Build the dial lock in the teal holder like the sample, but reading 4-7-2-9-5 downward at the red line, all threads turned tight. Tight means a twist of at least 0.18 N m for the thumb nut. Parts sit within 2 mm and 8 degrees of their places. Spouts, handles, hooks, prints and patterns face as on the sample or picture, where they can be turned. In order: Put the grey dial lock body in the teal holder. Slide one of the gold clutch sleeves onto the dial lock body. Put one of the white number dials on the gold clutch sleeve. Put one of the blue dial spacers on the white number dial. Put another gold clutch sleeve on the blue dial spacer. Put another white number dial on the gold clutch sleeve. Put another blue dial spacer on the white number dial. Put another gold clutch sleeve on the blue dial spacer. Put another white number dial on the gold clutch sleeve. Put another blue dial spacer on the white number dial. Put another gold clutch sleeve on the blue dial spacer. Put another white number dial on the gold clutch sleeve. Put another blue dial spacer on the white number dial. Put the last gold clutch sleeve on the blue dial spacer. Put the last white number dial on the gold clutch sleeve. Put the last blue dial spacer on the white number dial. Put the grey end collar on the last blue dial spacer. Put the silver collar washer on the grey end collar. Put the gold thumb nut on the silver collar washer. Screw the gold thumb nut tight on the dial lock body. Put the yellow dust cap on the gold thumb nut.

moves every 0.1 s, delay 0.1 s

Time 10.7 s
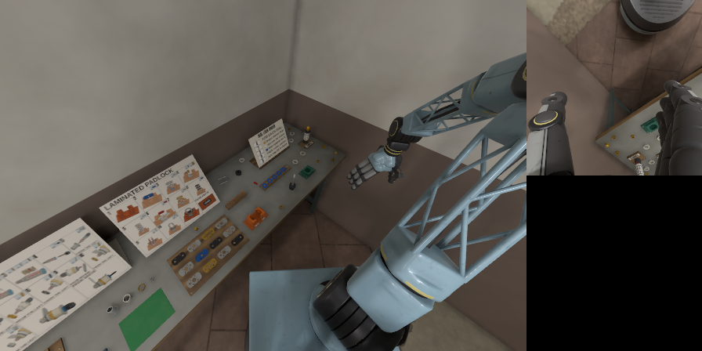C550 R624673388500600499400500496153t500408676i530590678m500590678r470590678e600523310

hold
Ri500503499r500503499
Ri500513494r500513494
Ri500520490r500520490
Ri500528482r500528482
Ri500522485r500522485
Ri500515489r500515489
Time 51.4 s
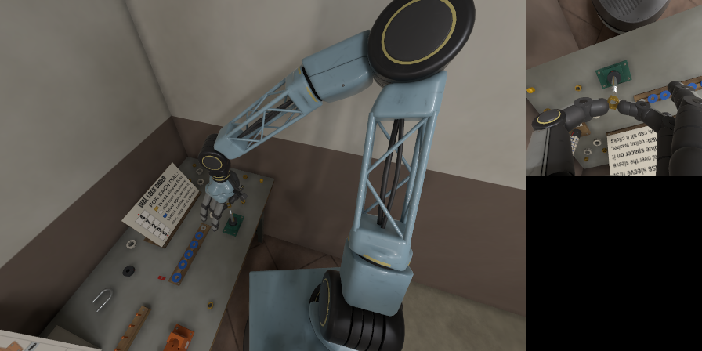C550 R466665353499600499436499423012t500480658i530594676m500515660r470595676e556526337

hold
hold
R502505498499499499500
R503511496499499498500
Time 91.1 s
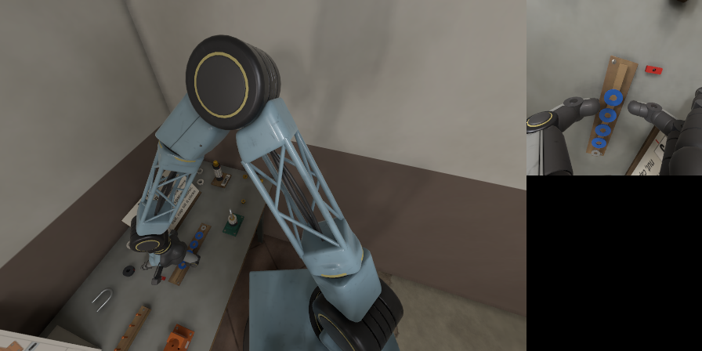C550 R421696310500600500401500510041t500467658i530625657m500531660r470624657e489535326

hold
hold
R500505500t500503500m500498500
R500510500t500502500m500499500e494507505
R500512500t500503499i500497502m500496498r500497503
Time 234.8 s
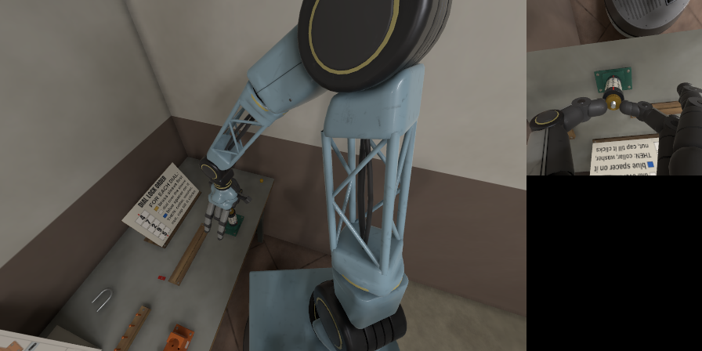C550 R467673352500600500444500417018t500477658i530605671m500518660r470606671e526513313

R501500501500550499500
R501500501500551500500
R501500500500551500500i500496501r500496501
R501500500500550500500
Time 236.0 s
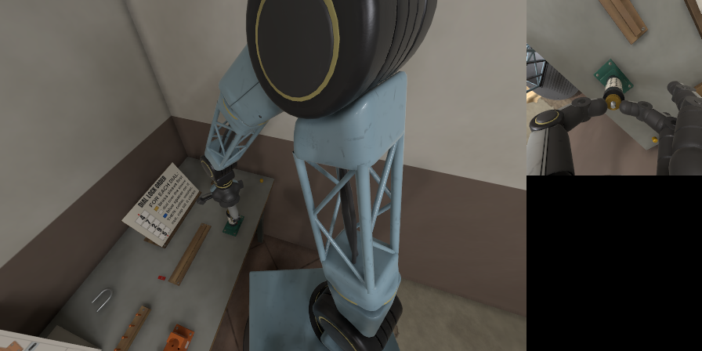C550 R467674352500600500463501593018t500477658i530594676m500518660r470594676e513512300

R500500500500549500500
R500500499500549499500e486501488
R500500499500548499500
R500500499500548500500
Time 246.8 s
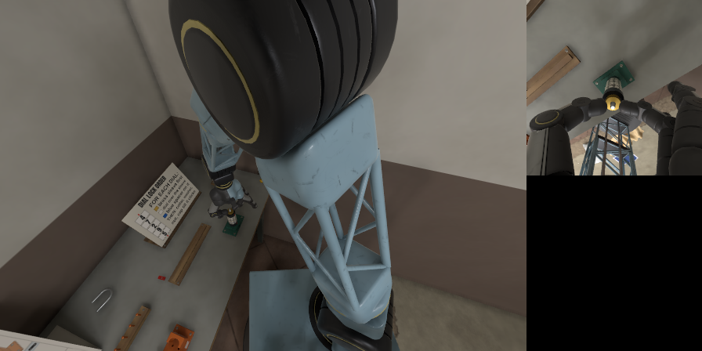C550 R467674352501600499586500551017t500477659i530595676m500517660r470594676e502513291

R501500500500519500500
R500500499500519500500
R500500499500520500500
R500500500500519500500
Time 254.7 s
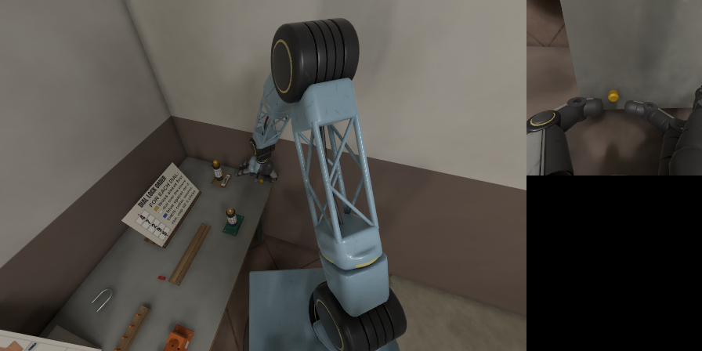C550 R499698414499598518406493533032t500471658i530625657m500526661r470625657e519533342

hold
hold
R499503501500500498500t500504500m500496500
R499507502500500497500t500503499i500499501m500496498r500499501
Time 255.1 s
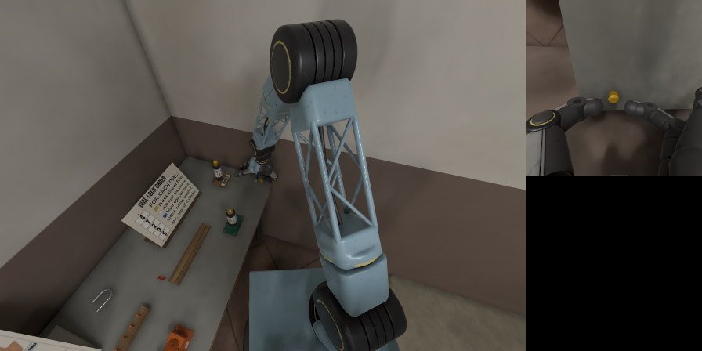C550 R499699414499598518406493533032t500471658i530625657m500526661r470625657e519533342

R498510501t500506498i500494505m500491496r500496504
R500509500t500502500i500500501m500499500r500500499
R501506500t500501499i500499501m500497499r500499500
R500505500t500499501i500503497m500503502r500502498
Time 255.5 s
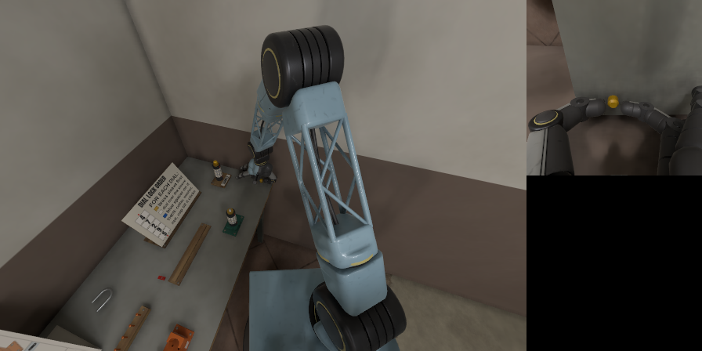C550 R498702414501598518406495533021t500476657i530622659m500520659r470622660e515535343

Rt500500501m500502501r500503497
Rr500503497
Rr500503497
Rr500503497
Rt500502500m500498500r500506494
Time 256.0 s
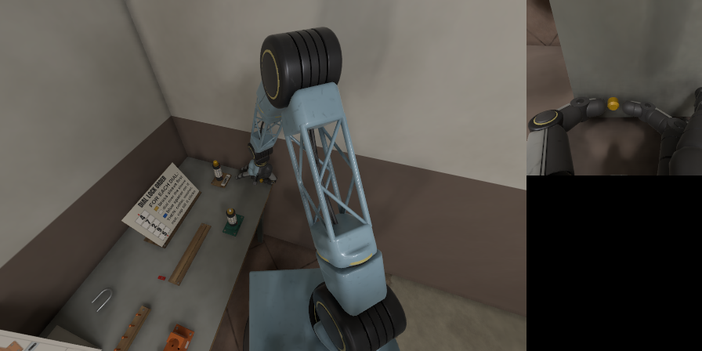C550 R499703414501598518406495533024t500476658i530625657m500522660r470618663e515536344

Rt500505500m500495500
hold
Rt500504500m500495500
Rt500504500m500495500
Rt500500499i500499501m500498499r500505495
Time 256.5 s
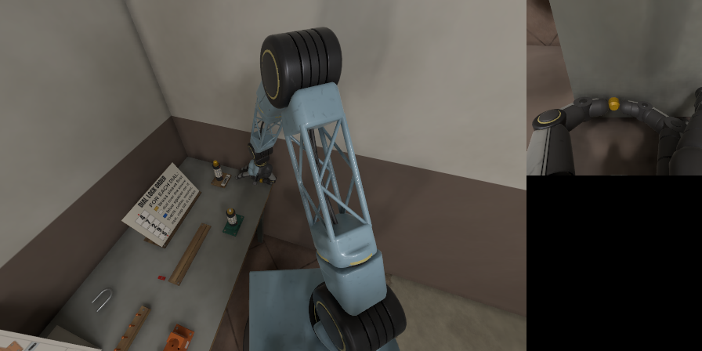C550 R498703414501598518406495533015t500480658i530625657m500518660r470619662e515536344

Rt500501498i500497503m500496497r500503497
Rt500503497i500494505m500493495r500498501
R500498500i500492506m500493496r500495504
R500488500499500500500t500505498i500492506r500495504
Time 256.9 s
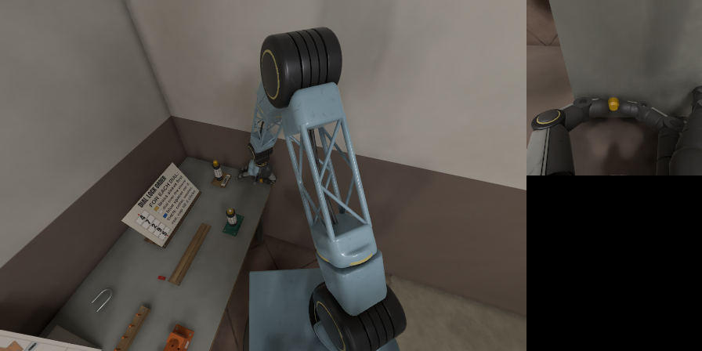C550 R499703414501598518406495533014t500480657i530621660m500516659r470615665e515536344

R500475499i500492506r500496503
R498460496i500492505m500494498
R495449490i500492505m500493498r500498502
R490445481499500500500i500492505r500498501
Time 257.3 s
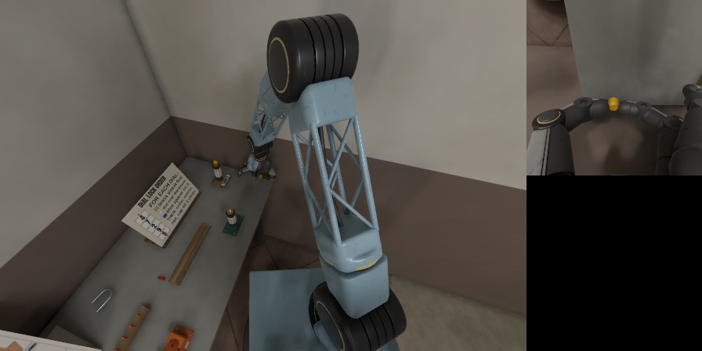C550 R498691413501598518406495533013t500480657i530611667m500516659r470610669e518531338

R487447472498500500500i500493504
R481455462497500500500i500493504
R477463454i500493504
R474473449497500499500
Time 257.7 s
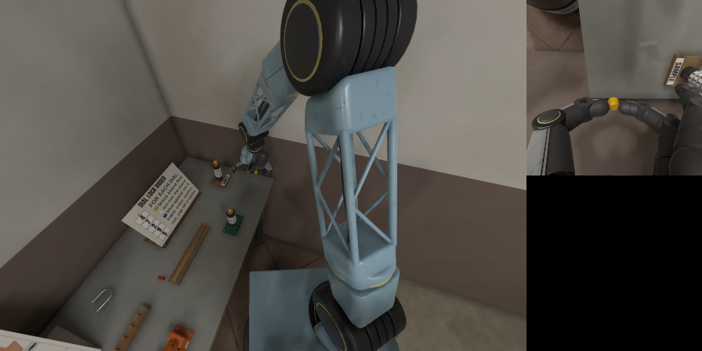C550 R491671400501599516406496533013t500480657i530603672m500516660r470604673e522518321

R473480445i500495503r500504497e497483460
R473487443497500500500i500495503m500492496e497486464
R472491443
R473496444498500500500
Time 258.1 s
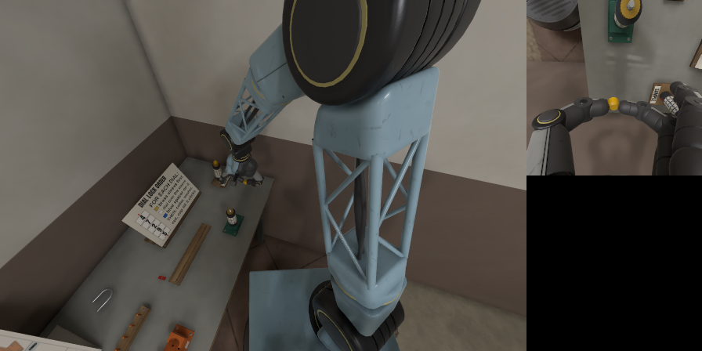C550 R479663375501599513406497533013t500480657i530596676m500516660r470602674e522510300

R473500446498500500500
R477503454498500500500
R483506465498500500500
R490508479
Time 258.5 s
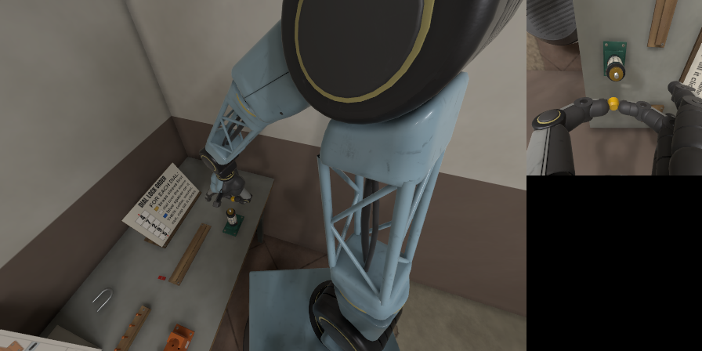C550 R470663358501599512406497533013t500480657i530595676m500516660r470602674e521508294

R495509488
R498506496
hold
hold
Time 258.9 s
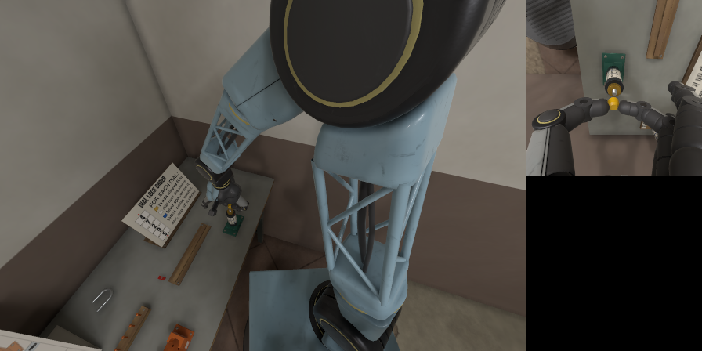C550 R468666353501599511406498533013t500480657i530595676m500516660r470602674e519508293

R500500500
R500501500
R499506498504500502500
R498511497508500503500
R498512496507500503500
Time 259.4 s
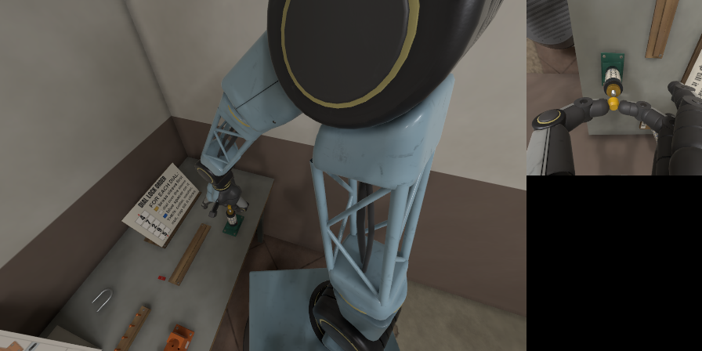C550 R467668353500599514406495533013t500480657i530595676m500516660r470602674e518508293

R499511498
hold
hold
R500500500
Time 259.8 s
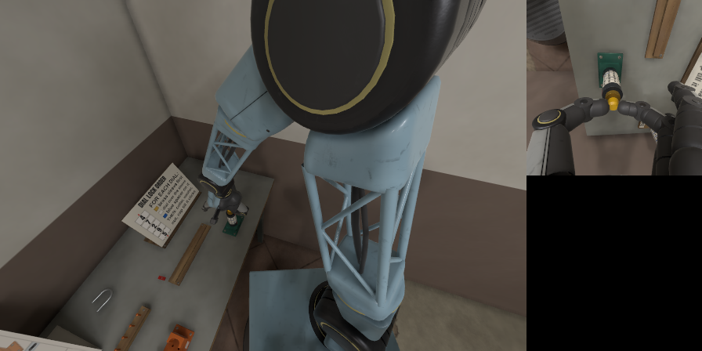C550 R467671352498598519406492533011t500481657i530595676m500515659r470602674e516509292

hold
hold
hold
Rt500503499m500496499r500503498
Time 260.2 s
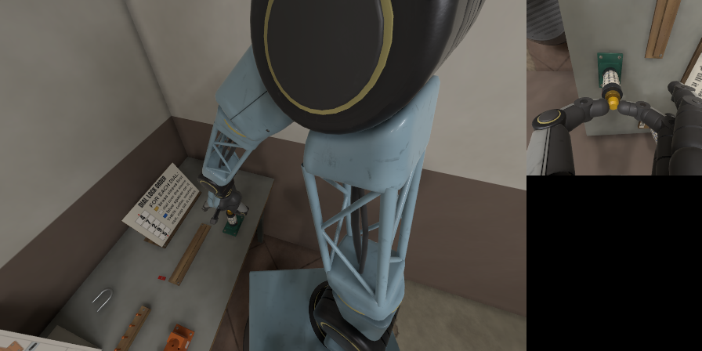C550 R467672353498598519406492533012t500480658i530595676m500515659r470602674e515509292

R500501500t500501500m500499500r500501500
Rt500499500m500501500
hold
R500499500t500498500m500500499
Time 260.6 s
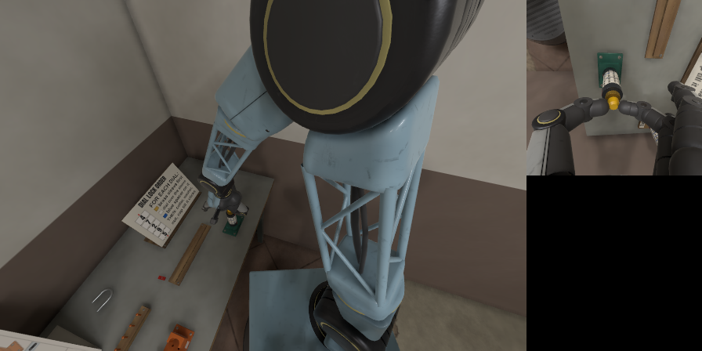C550 R467672353498598519406492533014t500480658i530595676m500517660r470602674e515509292

R500498500499500500500t500498500i500502499m500501500
R500494501496500500500t500496500i500505497m500505500r500504498
R500491501492500501500t500496500
R500490501489500502500t500498500i500512494r500509494
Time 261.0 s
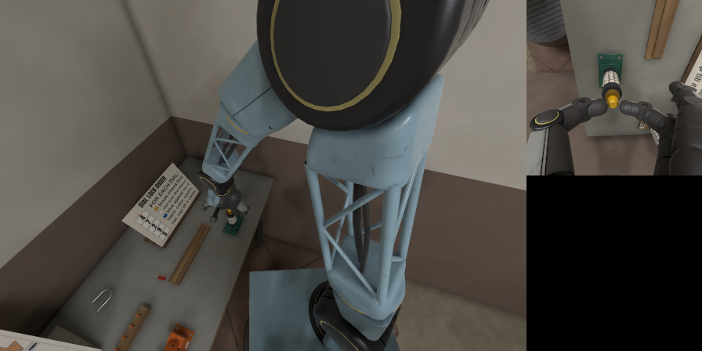C550 R467670353498599514406493533021t500476658i530598674m500520660r470605672e518509294

R500493500487500502500i500518490m500501500r500508495
R499496500491500501500i500519488r500514490
Ri500514490r500509493
Rr500507494
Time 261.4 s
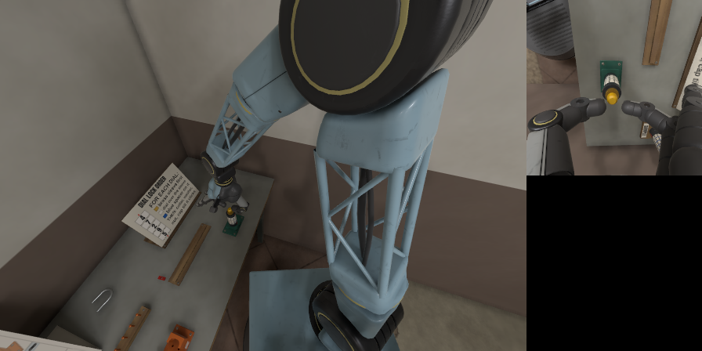C550 R466668352496600502406496534023t500476658i530617664m500521660r470614666e521509298

Ri500508493r500507494
R501500501i500505496r500508493
Ri500503497
hold
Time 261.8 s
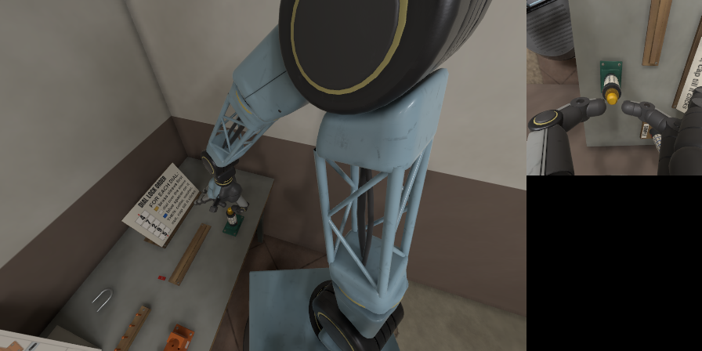C550 R467668352496600502406496534023t500476658i530623658m500521660r470622659e521509298

R501500500i500501499
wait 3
Rt500504500m500497500
R501500500t500505500m500495500
hold
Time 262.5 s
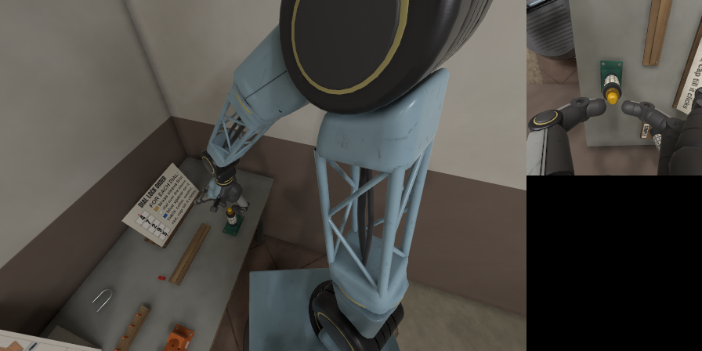C550 R467668352496600502406496534022t500476658i530625657m500521660r470624657e521509298

Rt500504500m500495500
R500501500t500503500m500495500
Rt500503500m500495500
R500502500t500504500m500495500
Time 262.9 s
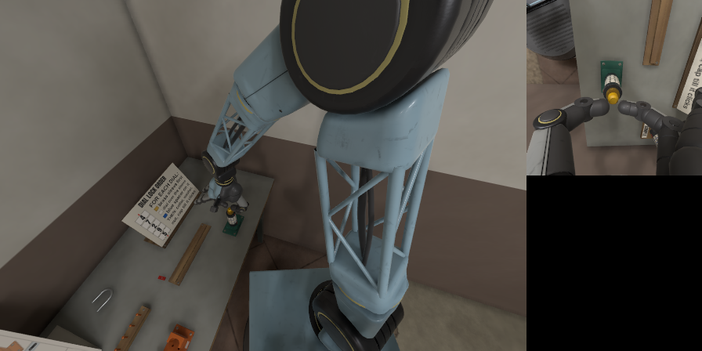C550 R467668352496600502406496534011t500481658i530625657m500515660r470624657e521509298

R500502500t500504500m500495500
R500504500t500504500m500495500
R500506500t500504500m500496500
R501508500t500504500
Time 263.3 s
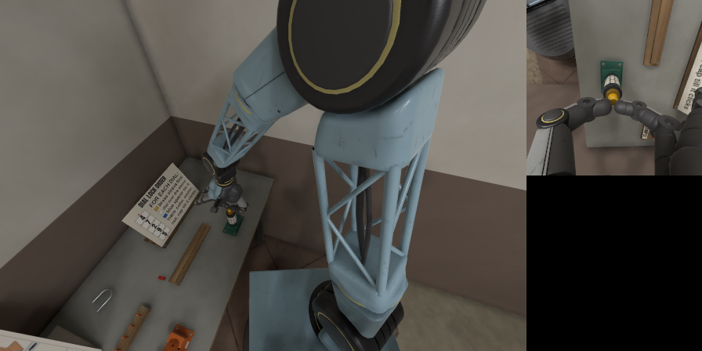C550 R467669352496600502406496534002t500485658i530625657m500509660r470624657e520510299

R500510500t500503501
R500513500499500500500t500502501
R500515499t500502502
R500514499
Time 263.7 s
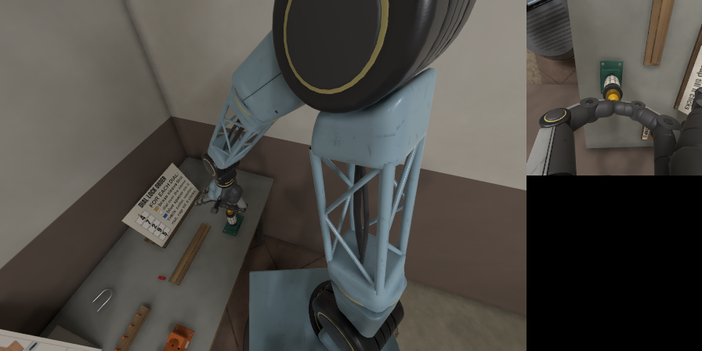C550 R467670353496600502406495534000t500489656i530625657m500508658r470624657e519510301

hold
R500513499
hold
R500511499t500494503m500506503
R499502499t500489504m500511504
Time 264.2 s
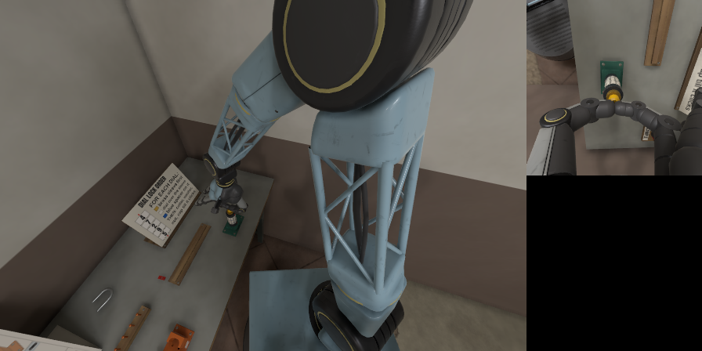C550 R467670353495600501406495534000t500490655i530625657m500508657r470624657e519510301

R499490499t500486504m500513503
R500470499t500483505m500515503
R502452498t500485502m500513501
R506443494t500488501m500511500
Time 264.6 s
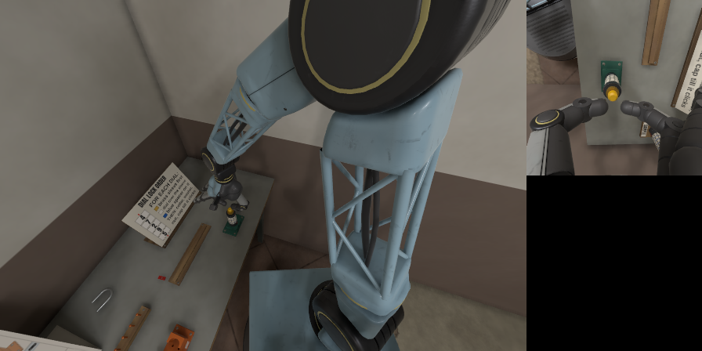C550 R467662352496600501406496534022t500476659i530625657m500522660r470624657e523508297

R510444490
R518451482
R525462474t500498500
R526480472t500500499
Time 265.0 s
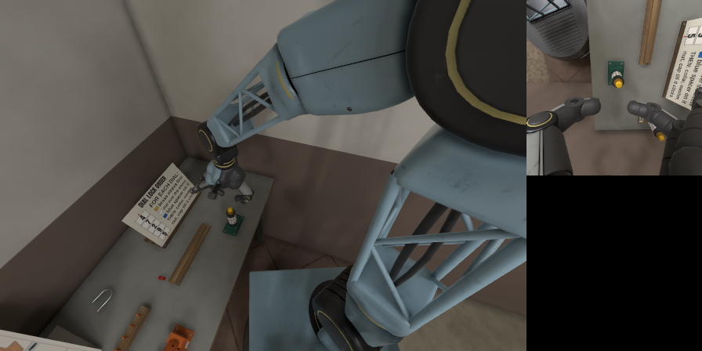C550 R472641347495600502406495534040t500467659i530625657m500530660r470624657e536503279

R522495476
R515506485
R508509492
R503507497
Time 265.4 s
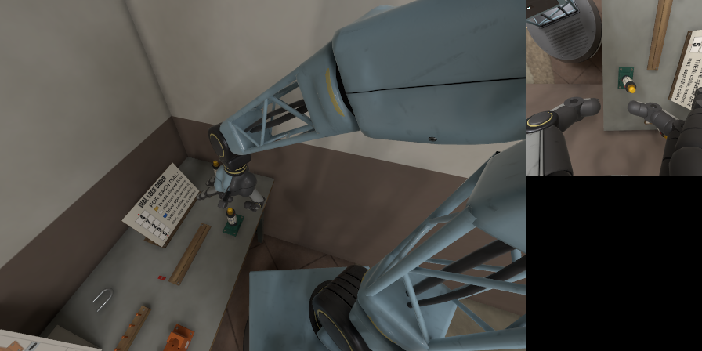C550 R480639338495600502406495534040t500467658i530625657m500531660r470624657e544501267

hold
hold
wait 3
R499500500
hold
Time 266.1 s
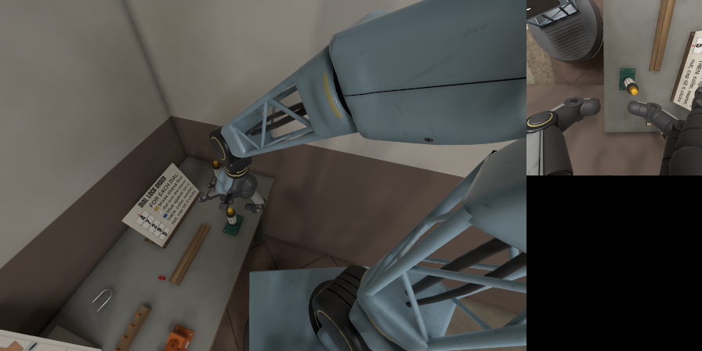C550 R480640338496600501406496534040t500467658i530625657m500531660r470624657e544501267

hold
hold
hold
hold
